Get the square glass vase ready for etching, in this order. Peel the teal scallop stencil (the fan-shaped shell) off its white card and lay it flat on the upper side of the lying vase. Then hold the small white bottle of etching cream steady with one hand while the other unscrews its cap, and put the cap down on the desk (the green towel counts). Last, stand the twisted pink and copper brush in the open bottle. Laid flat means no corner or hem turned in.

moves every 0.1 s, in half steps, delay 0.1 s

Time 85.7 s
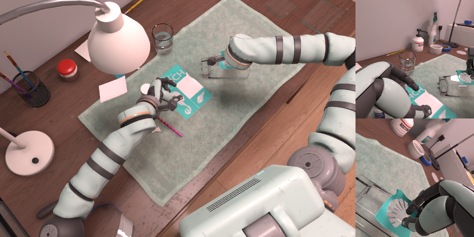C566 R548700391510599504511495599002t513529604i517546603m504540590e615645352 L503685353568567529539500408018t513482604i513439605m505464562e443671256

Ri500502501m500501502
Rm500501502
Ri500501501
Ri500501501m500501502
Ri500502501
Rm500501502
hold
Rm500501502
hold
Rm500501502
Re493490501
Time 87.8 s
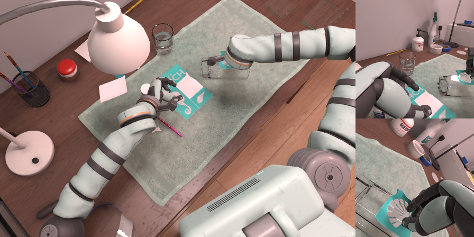C566 R548700392510599504511495599008t513529604i517551605m504548602e612635351 L503685353568567529539500408018t513482604i513439605m505464562e443671256

R503500495514498498500e484484501
R501500494524498496500m500502501
R497506492527498496500m500502501e473492509
R499506493524498496500e460468504
R502502496514500498500m500501501e466464501
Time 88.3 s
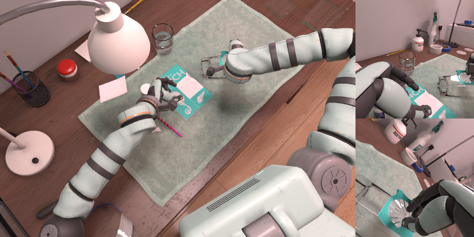C566 R548702391512597521509478597010t513529604i517551605m504551604e609632351 L503685353568567529539500408018t513482604i513439605m505464562e443671256

R502500496505500498500
R502504496m500500501
R501504498500500500500
hold
R501496498t501499501
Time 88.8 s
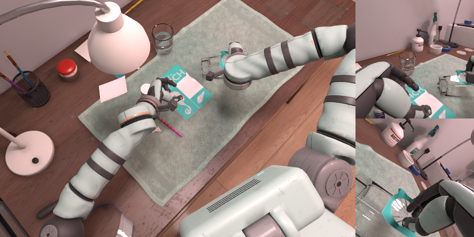C566 R548703391512596526509473596010t512529604i517551605m504551605e605627351 L503685352568567529539500408018t513482604i513439605m505464562e443671256

hold
Rt502498501
Rt502498501
hold
hold
